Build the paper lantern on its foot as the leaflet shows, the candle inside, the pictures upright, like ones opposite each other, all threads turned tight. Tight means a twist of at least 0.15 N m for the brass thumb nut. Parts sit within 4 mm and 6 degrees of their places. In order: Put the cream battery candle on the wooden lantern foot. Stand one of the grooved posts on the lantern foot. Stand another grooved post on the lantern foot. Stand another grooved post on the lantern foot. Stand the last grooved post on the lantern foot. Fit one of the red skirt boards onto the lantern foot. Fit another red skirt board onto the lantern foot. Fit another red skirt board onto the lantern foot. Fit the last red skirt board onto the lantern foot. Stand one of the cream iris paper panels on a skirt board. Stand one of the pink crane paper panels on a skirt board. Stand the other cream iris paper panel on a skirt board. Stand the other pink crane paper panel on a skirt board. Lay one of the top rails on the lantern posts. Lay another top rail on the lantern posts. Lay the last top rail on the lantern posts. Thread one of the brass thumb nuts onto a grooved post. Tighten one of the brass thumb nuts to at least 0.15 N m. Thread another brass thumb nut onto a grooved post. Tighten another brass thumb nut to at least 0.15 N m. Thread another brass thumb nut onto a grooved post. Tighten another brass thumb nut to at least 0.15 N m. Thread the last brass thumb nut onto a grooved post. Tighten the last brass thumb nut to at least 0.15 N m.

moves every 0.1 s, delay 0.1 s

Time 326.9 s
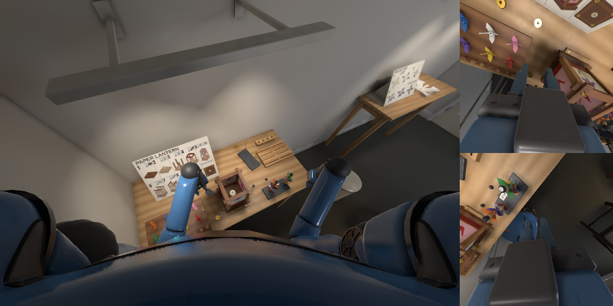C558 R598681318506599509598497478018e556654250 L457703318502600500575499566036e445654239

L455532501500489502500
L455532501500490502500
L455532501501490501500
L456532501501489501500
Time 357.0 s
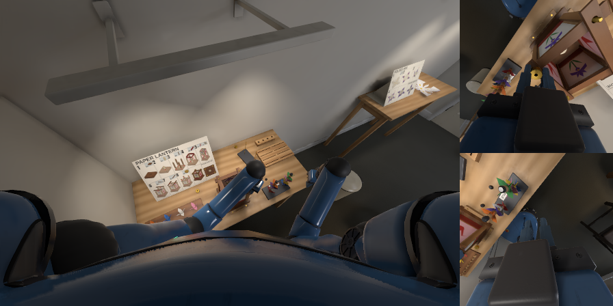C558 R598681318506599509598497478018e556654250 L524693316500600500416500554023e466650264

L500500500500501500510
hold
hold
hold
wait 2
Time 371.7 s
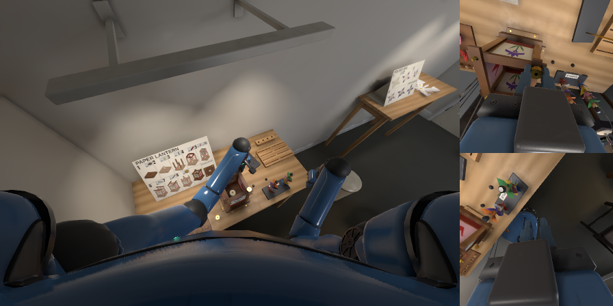C558 R598681318506599509598496478018e556654250 L512692343500600500597500525023e468645278

L500501500500553499500
L500501500500553499500
L500501500500554500500
L501501500500554500500
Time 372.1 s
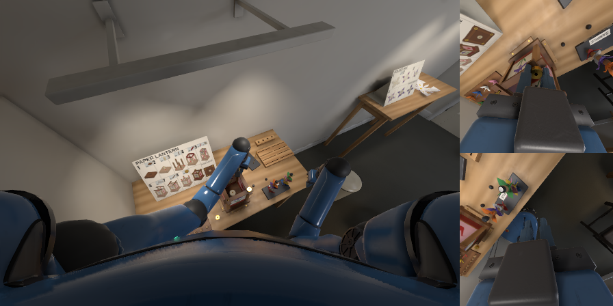C558 R598681318506599509598496478018e556654250 L512692343500600500584500447023e468645278

L501501500500554499500
L500501500500554499500
L500501500500554499500
L500501500500554500500
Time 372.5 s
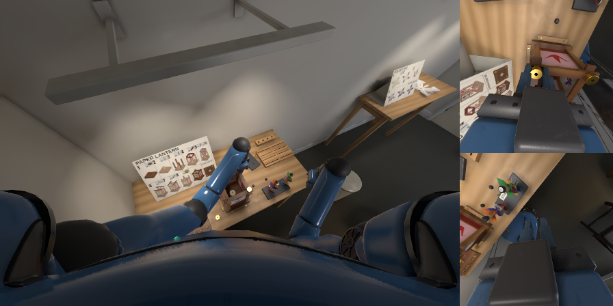C558 R598681318506599509598496478018e556654250 L512692343500600499518499402023e468645278

L500500500501554500500
L500500500500553499500
L501501500500554500500
L501500500501554500500
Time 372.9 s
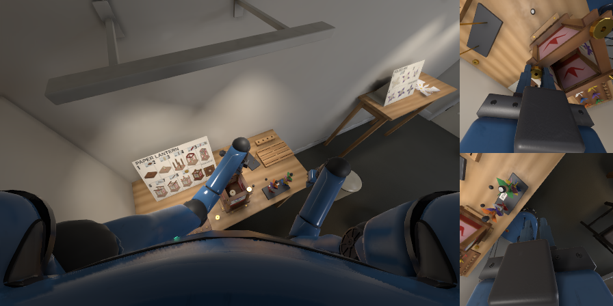C558 R598681318506599509598496478018e556654250 L512692343499600499440499420023e468645278

L500500500501554499500
L500500500500554499500
L500500500500554499500
L501500500500554499500
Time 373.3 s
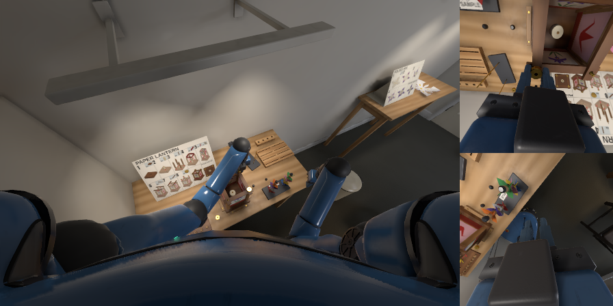C558 R598681318506599509598496478018e556654250 L512692343500600500401499489023e468645278

L501500500500550499510
L501500500500531499500
hold
hold
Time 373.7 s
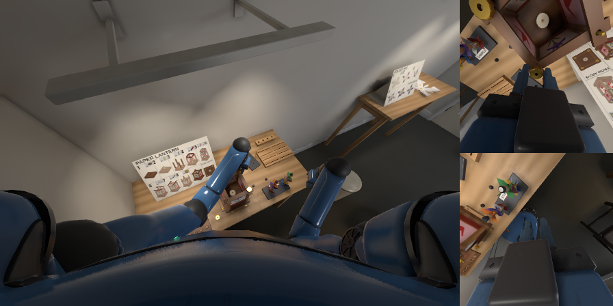C558 R598681318506599509598496478018e556654250 L512692343500600500407500537033e468645278

L499500500500500500500
hold
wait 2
L500500499500478500500
L500500499500456500500
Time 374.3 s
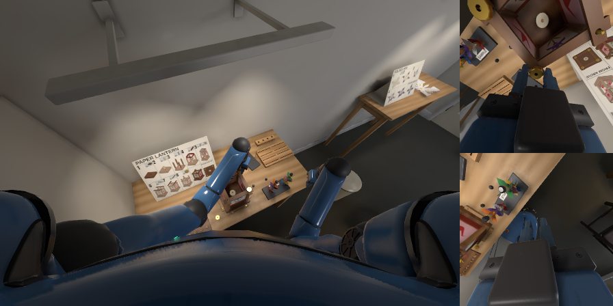C558 R598681318506599509598496478018e556654250 L512692343500600499405500532033e467645278

L500500500500449500500
L500499500500449500500
L500499500500449500500
L500500500500449500500
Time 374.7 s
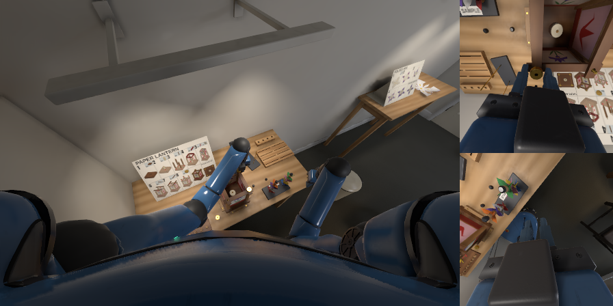C558 R598681318506599509598496478018e556654250 L512692343500600500410500457033e467646278

L500500500500449500500
L500500500500449500500
L500500500500449500500
L500500499500449500500
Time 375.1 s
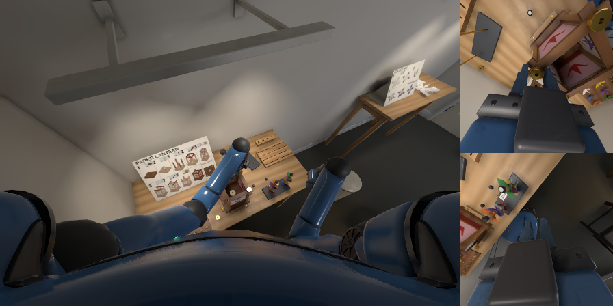C558 R598681318506599509598496478018e556654250 L512692343500600500466500406033e467646278

L500500499500449500500
L500499500500449500500
L500499500499449500500
L500500500499448500500
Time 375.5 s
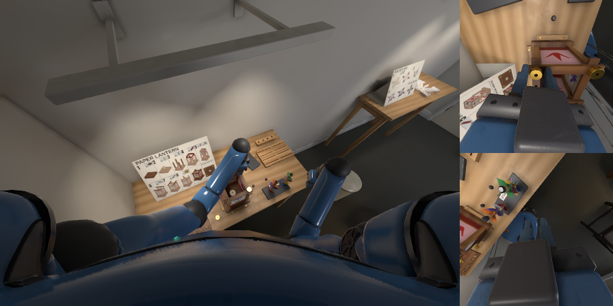C558 R598681318506599509598496478018e556654250 L512692343500600500542500409033e467646278

L500500500500448500500
L500500500500449500500
L500500500500449500500
L500499500500449500500
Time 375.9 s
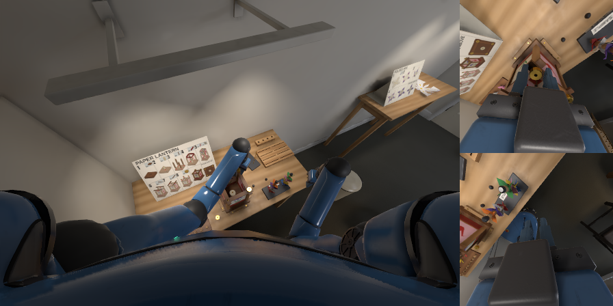C558 R598681318506599509598496478018e556654250 L512692343500600500594500466033e467646278

L500499500500449500500
L500500500500449500500
L500500500500449500500
L500500500500449500500
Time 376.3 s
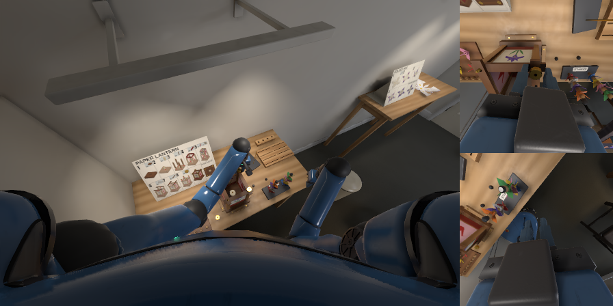C558 R598681318506599509598496478018e556654250 L512692343500600500591500543033e467645278

L500500499500449500500
L500500499500448500500
L500499500500448500500
L500499500500449500500
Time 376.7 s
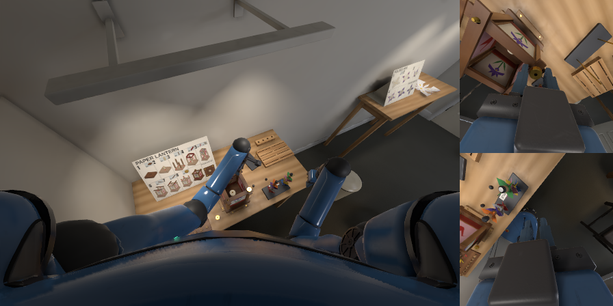C558 R598681318506599509598496478018e556654250 L512692343500600500533500594033e468645278

L499500500500449500500
L499500500500452500500
L500500500500470500500
hold
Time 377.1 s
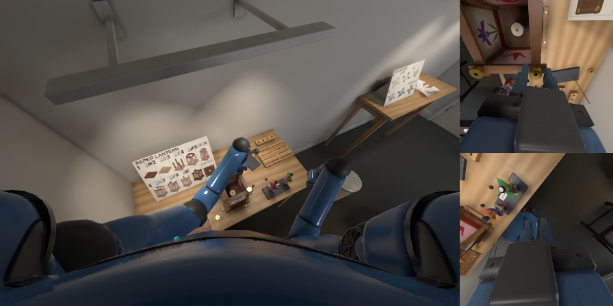C558 R598681318506599509598496478018e556654250 L512692343500600500463500593033e467645278

hold
L500499500500500500467
hold
hold
hold
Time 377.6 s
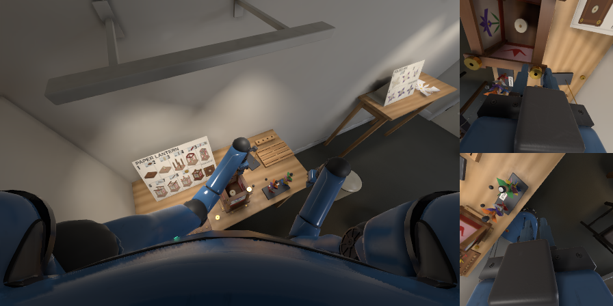C558 R598681318506599509598497478018e556654250 L512692343500600499460500592028e467645278

hold
L500500499
hold
hold
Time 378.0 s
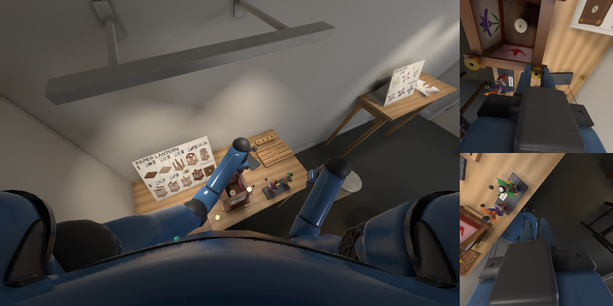C558 R598681318506599509598496478018e556654250 L512692343500600500460500592023e467645278

hold
hold
L500500500500522500500
L500500500500544500500
L500500500500551500500
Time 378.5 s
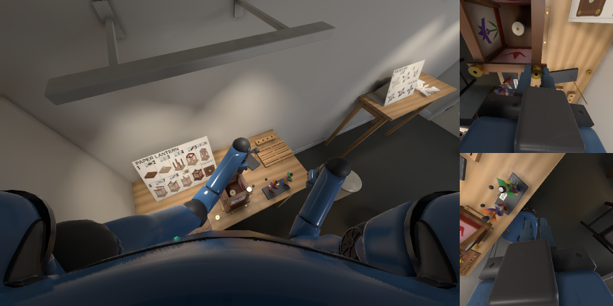C558 R598681318506599509598496478018e556654250 L512692343500600500492500600023e467645278

L500500500500551500500
L500500500500551500500
L500500500500551499500
L500500500500552499500
